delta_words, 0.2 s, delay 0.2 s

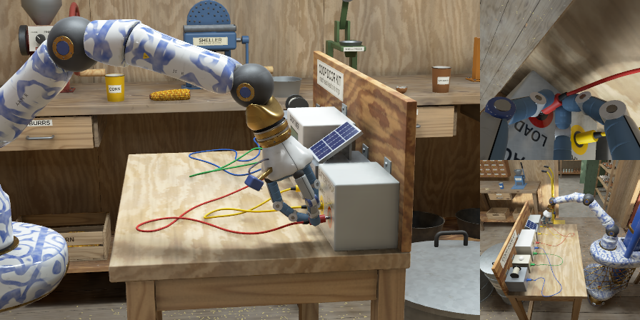R 117 421 1331, 40 92 4, -31 10 95, 7, tips 0 -16 147, 7 7 144, -5 7 144. Base. Camera 474, 0 23 97, 100 1 0

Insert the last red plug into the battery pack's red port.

R right 1 up 6 tipright 5 open 2t500522487i480485484m518485484 B500500500
